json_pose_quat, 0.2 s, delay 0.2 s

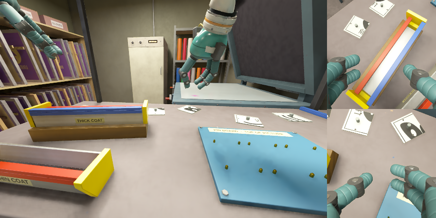R 574 -95 167, 51 12 -85, 32 -95 5, 24, tips 0 -21 146, 12 20 147, -12 20 147. L 542 294 255, 37 -42 -83, -80 -60 -5, 60, tips 0 39 145, 12 -38 147, -12 -38 146. Base. Head 0 20. Camera 201 0 216, 94 0 -34, 0 -100 0
{"right": {"position": [0.574, -0.095, 0.167], "rotation": [0.019, -0.948, -0.163, -0.272], "gripper": 0.024, "thumb": [0.000, -0.021, 0.146], "index": [0.012, 0.020, 0.147], "middle": [-0.012, 0.020, 0.147]}, "left": {"position": [0.542, 0.294, 0.255], "rotation": [0.108, 0.851, -0.436, 0.271], "gripper": 0.060, "thumb": [0.000, 0.039, 0.145], "index": [0.012, -0.038, 0.147], "middle": [-0.012, -0.038, 0.146]}, "base": [0.000, 0.000, 0.000], "head": [-0.001, 0.349]}

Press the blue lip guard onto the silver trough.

{"right": {"position": [0.574, -0.096, 0.167], "thumb": [0.000, -0.021, 0.145], "index": [0.012, 0.020, 0.146]}, "left": {"thumb": [0.000, 0.040, 0.145], "middle": [-0.012, -0.038, 0.147]}, "base": [0.026, -0.062, -0.063], "head": [-0.003, 0.349]}
